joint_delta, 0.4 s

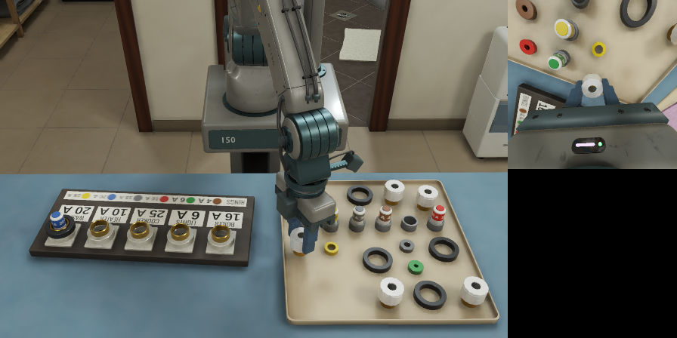R joints 5 31 18 108 -14 42 -98, 543 73 52, 1 -1 -100, 88 48 0, 35. Torso joints 472. Base. Camera 1145 -11 710, -77 0 -64, 1 100 -1

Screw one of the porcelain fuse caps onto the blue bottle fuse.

R560417529477536601419490 B500500500
